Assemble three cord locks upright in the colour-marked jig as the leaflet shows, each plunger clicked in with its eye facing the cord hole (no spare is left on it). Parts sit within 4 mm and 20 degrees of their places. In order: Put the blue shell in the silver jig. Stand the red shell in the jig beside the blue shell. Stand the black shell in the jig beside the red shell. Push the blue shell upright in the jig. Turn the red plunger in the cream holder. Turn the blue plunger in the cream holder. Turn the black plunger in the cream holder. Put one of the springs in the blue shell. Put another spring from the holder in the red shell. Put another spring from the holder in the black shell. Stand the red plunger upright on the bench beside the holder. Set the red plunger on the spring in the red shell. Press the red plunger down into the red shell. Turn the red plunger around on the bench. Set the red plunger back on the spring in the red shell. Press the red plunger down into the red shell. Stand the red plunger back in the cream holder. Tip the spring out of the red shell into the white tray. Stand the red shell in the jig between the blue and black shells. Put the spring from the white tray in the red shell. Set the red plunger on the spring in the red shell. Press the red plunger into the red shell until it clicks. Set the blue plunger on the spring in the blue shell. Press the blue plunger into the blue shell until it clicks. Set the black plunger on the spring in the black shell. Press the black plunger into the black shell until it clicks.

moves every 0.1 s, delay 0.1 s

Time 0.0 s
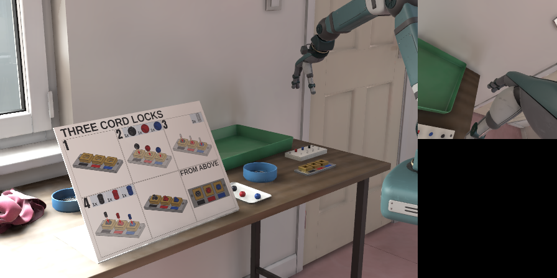C515 R580586728501600500463500593096t515488623i521606624m504606625e625510623

hold
Rm500498500
Ri498500500m500481499
Ri496500500m500456485
Ri495500500m501444462
Ri496500500m502456456
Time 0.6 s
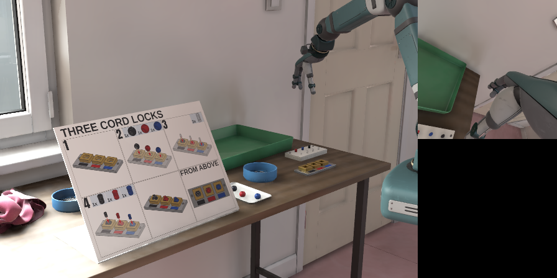C515 R580586728501600500463500593082t515488623i518606624m504564611e625510623

Rm502480467
Rm501495485
Rm501498493
Rm500500495
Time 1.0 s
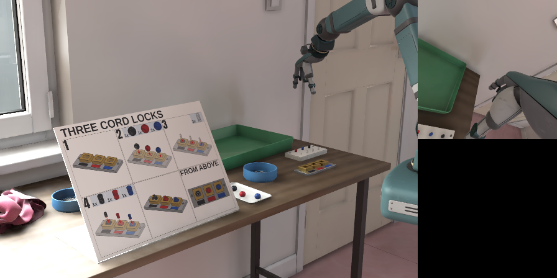C515 R580586728501600500463500593072t515488623i516605624m506544579e625510623

R500498500m500500496
R500492500e500493500
R500485500e500484500
R500479500e500478500
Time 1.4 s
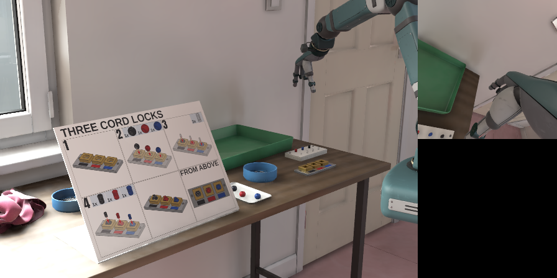C515 R580582728501600500463500593072t515488623i516605624m506544574e625507623

R500475500e500477499
R500473500e500477499
R500476500e500478499
R500479500e500479500
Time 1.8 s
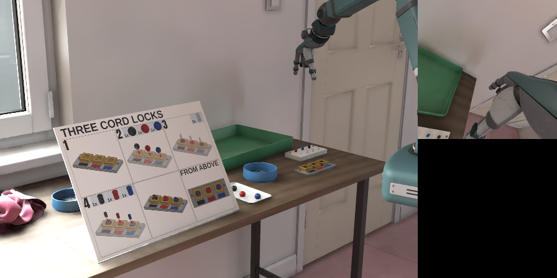C515 R580573728501600500463500593072t515488623i516605624m506544574e625500622

R500479500e500479500
R500479500e500479500
R500479500e500479500
R500480500e500479500
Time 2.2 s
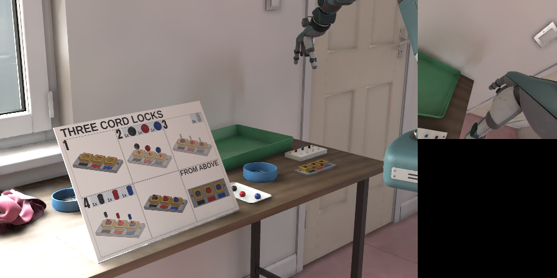C515 R580564728501600500463500593072t515488623i516605624m506544574e625491622

R500479500e500479500
R500482500e500479500
R500487500e499481501
R500494500e500489501
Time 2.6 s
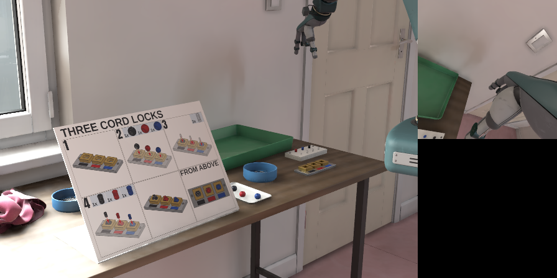C515 R580556728501600500463500593072t515488623i516605624m506544574e625482622

hold
hold
hold
hold
hold
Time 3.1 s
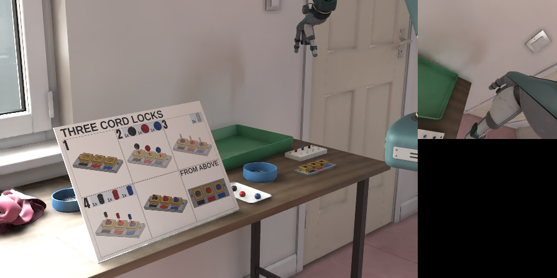C515 R580555728501600500463500593072t515488623i516605624m506544574e625479623

B500500503
B500500509
B500500517
B500500525
B500500532
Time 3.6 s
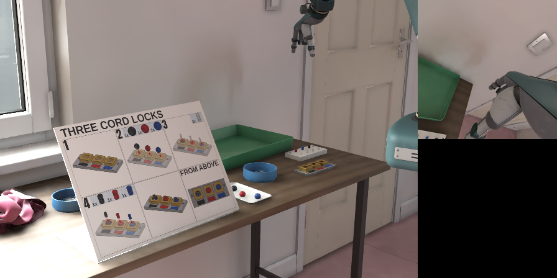C515 R575555726501600500460500592072t515488623i516605624m506544574e623479622

R499500499 B500500538
B500500544
B500500551
B500500557
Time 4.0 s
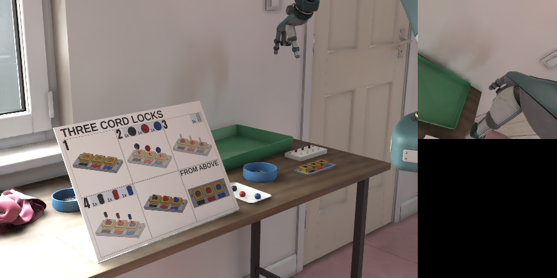C515 R558555715501600500449500586072t515488623i516605624m506544574e617479617

B500500562
B500500567
B500500571
R499499499 B500500575
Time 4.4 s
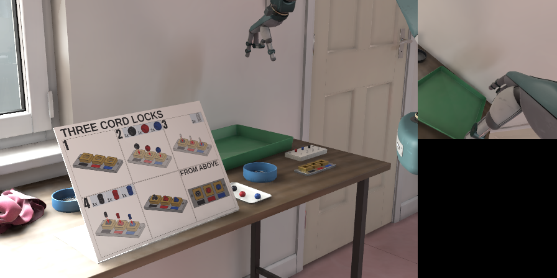C515 R537555698501600500436500577072t515488623i516605624m506544574e612479612

B500500578
B500500581
B500500583
B500500585
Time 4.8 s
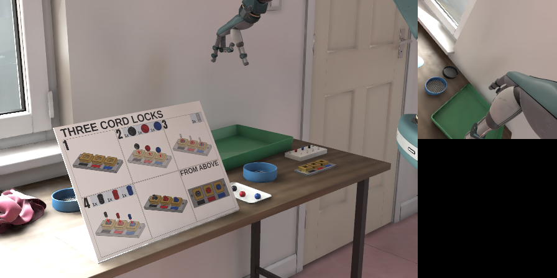C515 R509555664500600500418500558072t515488623i516605624m506544574e603479598

B500500586
B500500587
B500500586
B500500585
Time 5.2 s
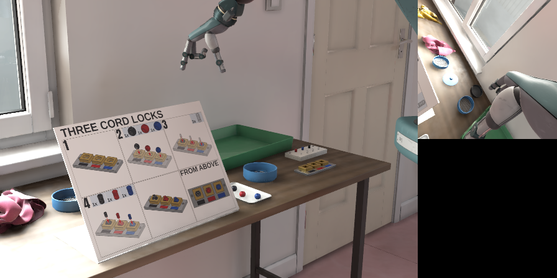C515 R493555629500600501408500538072t515488623i516605624m506544574e599479589

B500500582
B500500580
B500500578
B500500575
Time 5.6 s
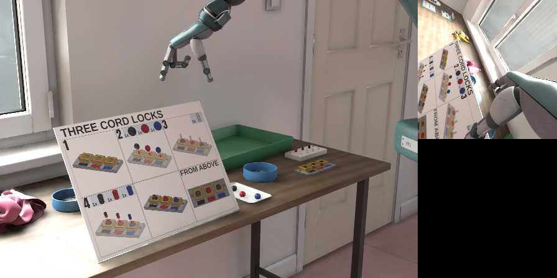C515 R484555589500600501401500514072t515488623i516605624m506544574e598479575

B500500570
R500500500 B500500565
B500500560
B500500555
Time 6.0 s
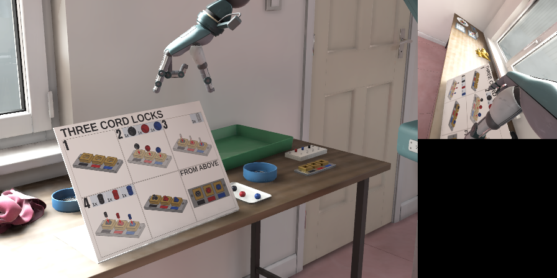C515 R486555549500600501400500491072t515488623i516605624m506544574e600479561

R500500500 B500500549
B500500543
B500500536
R500500500 B500500529
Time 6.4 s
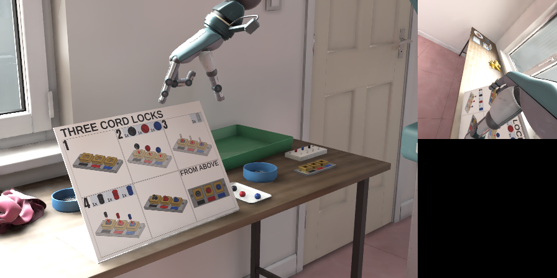C515 R491555529500600501402500478072t515488623i516605624m506544574e602479556

R500500501 B500500522
B500500515
R499500501 B500500508
B497500502
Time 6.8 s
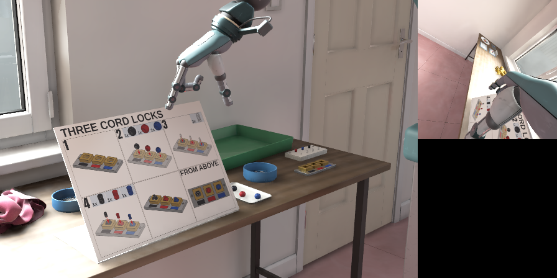C515 R494555517500600501404500471072t515488623i516605624m506544574e603479552

R500500500 B490500500
B480500499
B470500500
B461500500
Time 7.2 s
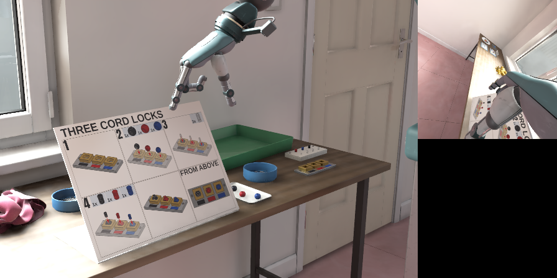C515 R498555521500600501404500471072t515488623i516605624m506544574e608479558

B453500500
B445500500
B439500500
B435500501
